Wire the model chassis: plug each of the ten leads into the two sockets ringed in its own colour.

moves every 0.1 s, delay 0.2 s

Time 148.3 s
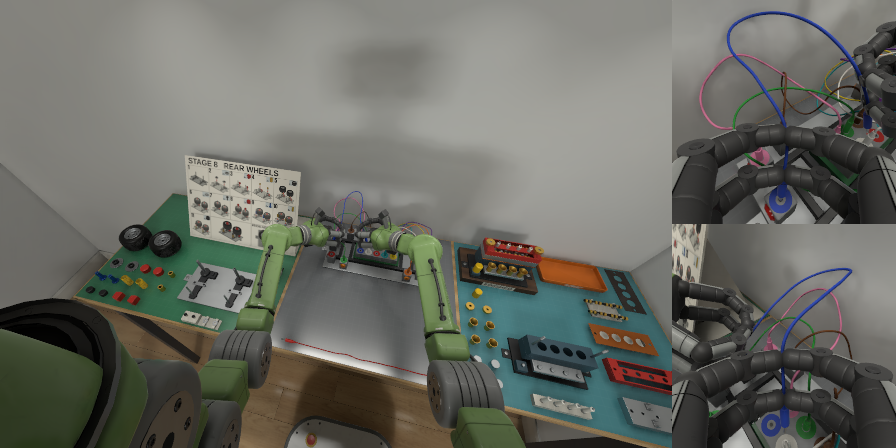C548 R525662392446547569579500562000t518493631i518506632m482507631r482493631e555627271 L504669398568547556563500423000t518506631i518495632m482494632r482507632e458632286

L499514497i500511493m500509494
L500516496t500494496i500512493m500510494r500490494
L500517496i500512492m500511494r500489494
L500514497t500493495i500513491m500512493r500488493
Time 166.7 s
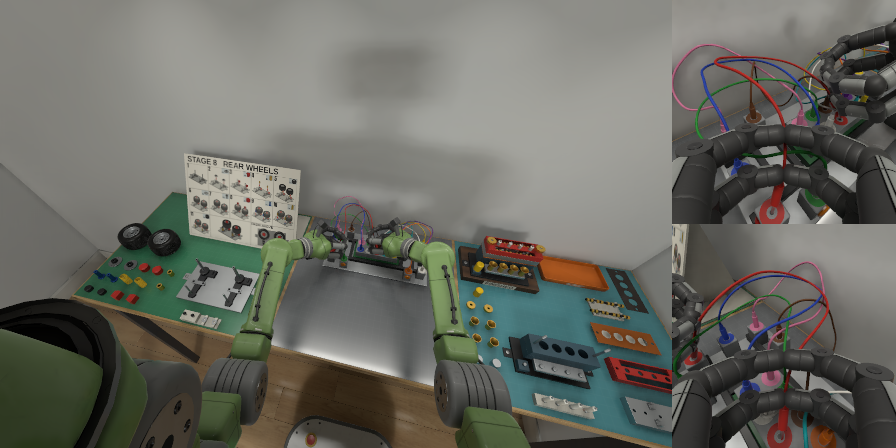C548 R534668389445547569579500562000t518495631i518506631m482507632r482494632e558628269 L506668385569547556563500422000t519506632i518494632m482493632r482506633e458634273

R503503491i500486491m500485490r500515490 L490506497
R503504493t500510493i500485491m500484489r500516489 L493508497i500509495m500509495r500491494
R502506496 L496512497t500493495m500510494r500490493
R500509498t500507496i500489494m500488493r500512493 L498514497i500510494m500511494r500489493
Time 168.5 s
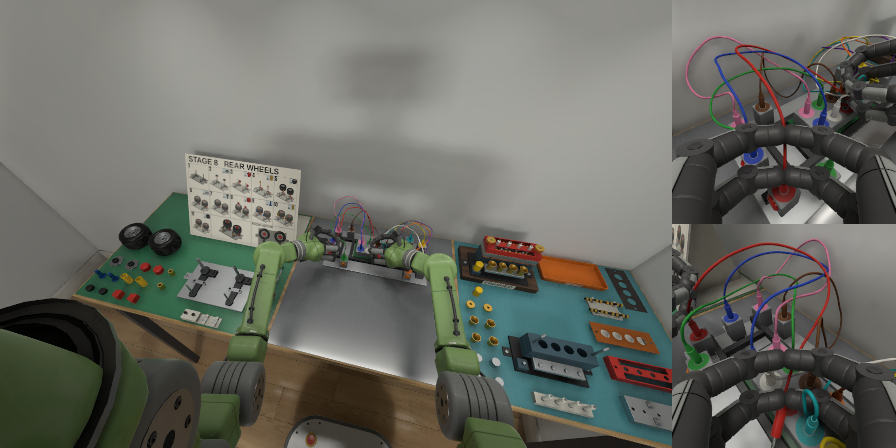C548 R535673386446547569579500562000t518495632i518506631m482507632r482494632e558630268 L502670386568546557563502423000t519505632i518494632m482494630r482506631e457634274

hold
hold
hold
hold
hold
hold
hold
Rm500492495
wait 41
R500499502 L500513497
R500494503 L500507497
R499488504 L500503497
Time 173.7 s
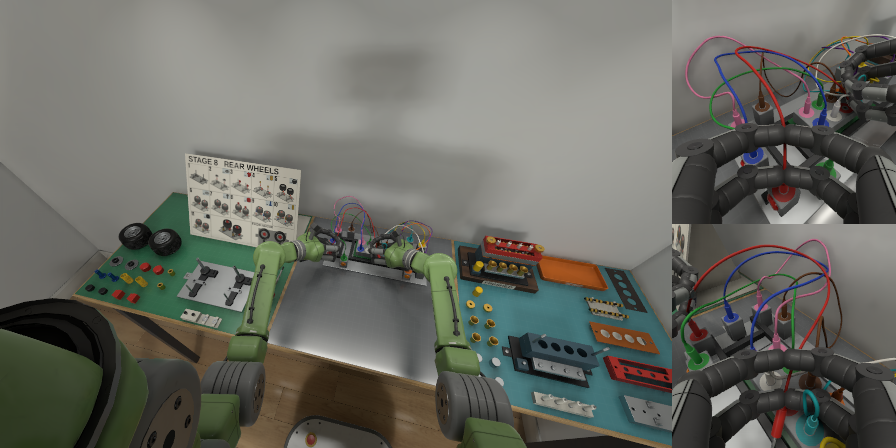C548 R535673386446547569579500562000t518495632i518506631m482507632r482494632e558630268 L502670386568546557563502423000t519505632i518494632m482494630r482506631e457634274

R499484505 L500501497
R497485506 L500500497
R495487509 L501499497
R495492510
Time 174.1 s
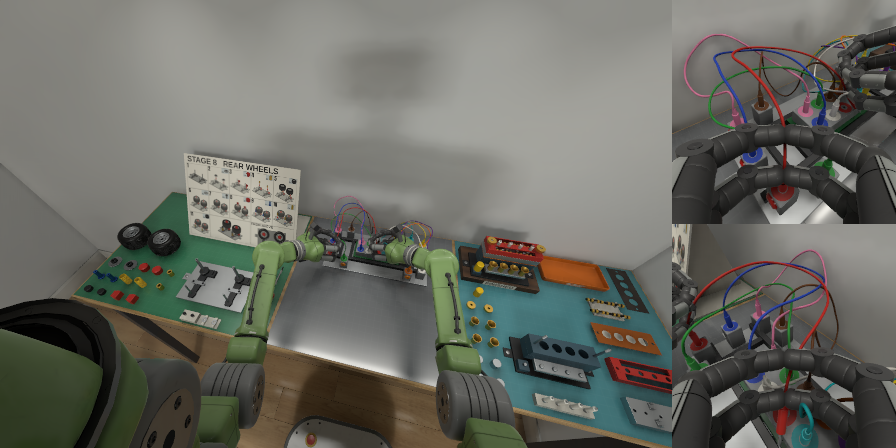C548 R535668386445547569579500562000t518495632i518506631m482507632r482494632e558628267 L502669384568547556563501422000t519505632i518494632m482494631r482506631e457634271

R497496508 L500500499t500489492i500516490m500516490r500484490
R499498504 Lt500492494i500511493m500512493r500488493
Lt500493495i500510494m500510494r500489494
hold
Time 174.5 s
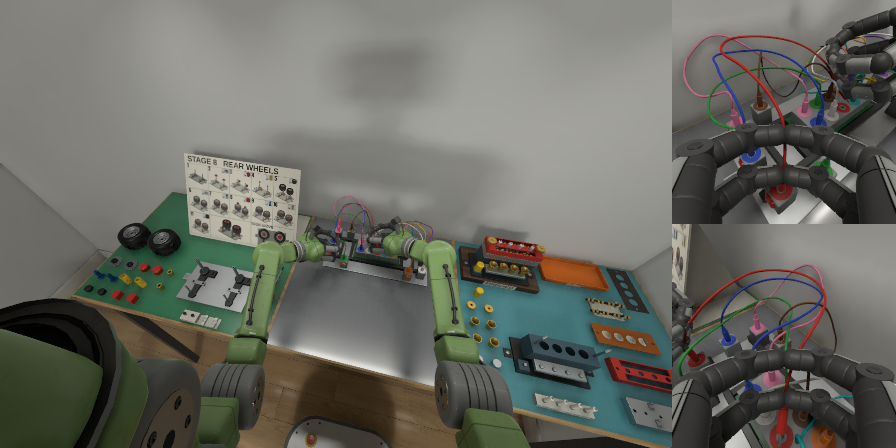C548 R533666390445547569579500562000t518495632i518506631m482507632r482494632e558627271 L502669383568547556563500422000t519505632i518494632m482493632r482506632e457634271

R499500499
hold
hold
hold
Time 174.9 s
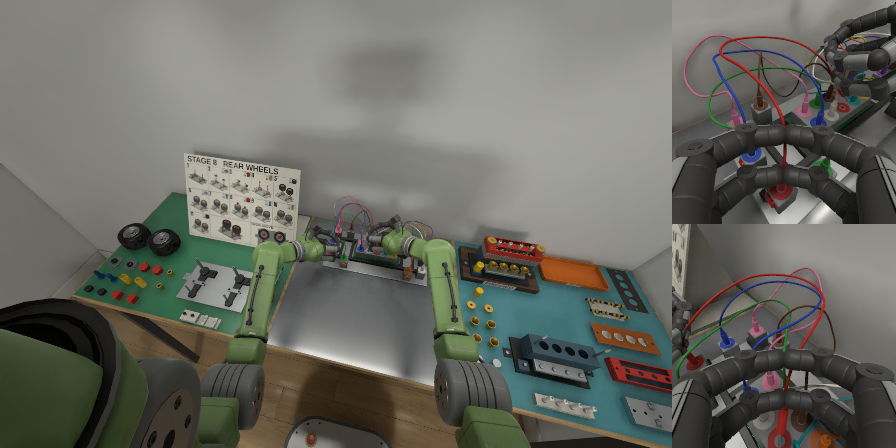C548 R533665391445547569579500562000t518495632i518506631m482507632r482494632e558627271 L502669384568547556563500422000t519506632i518494632m482493632r482506632e457634271

hold
hold
hold
hold
hold
Lm500511494
Lt500491494i500512493m500513493r500487492
Lt500490493i500514491m500514491r500485491
Lt500489492i500515490m500516490r500484489
Li500517489m500517489r500483488
Lt500488491i500518488m500519488r500481487
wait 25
R500501498506500503500
R499502497510500505500
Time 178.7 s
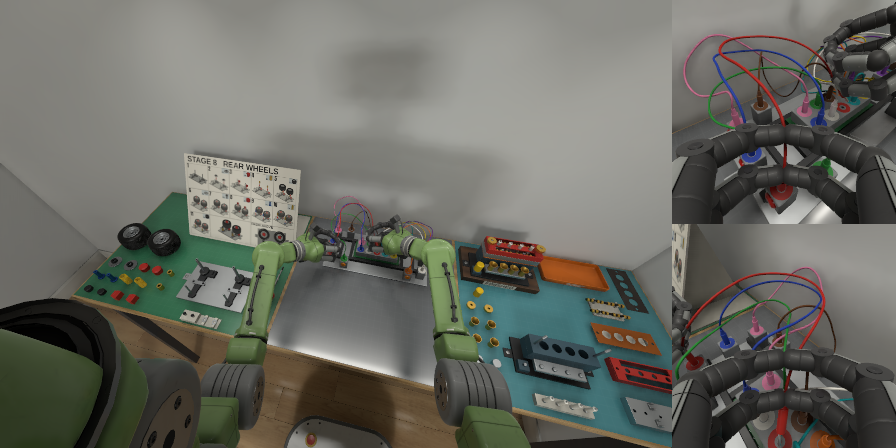C548 R533666391445547569579500562000t518495632i518506631m482507632r482494632e558627271 L502669384568547556563500422000t519505632i518495632m482494632r482506632e457634271

R500503497507501503500
R500503498503501501500
R500503499
hold
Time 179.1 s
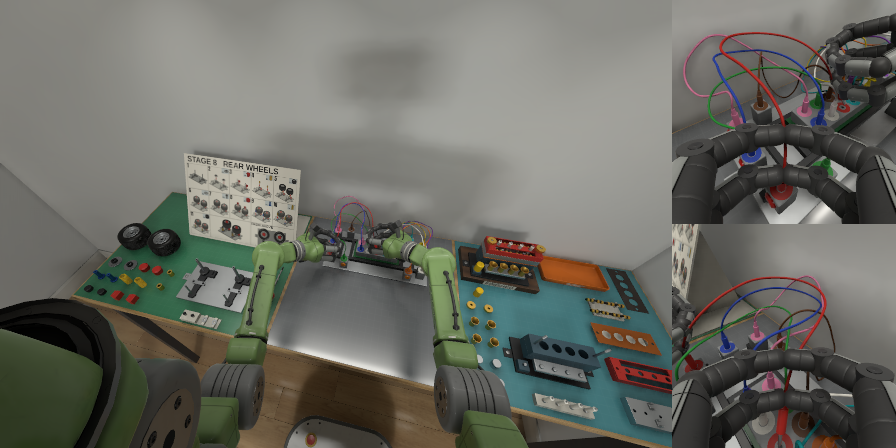C548 R533666390444538574579498561000t518495632i518506631m482507632r482494632e558630268 L502669384568547556563500422000t519505632i518495632m482494632r482506632e457634272

hold
hold
hold
hold
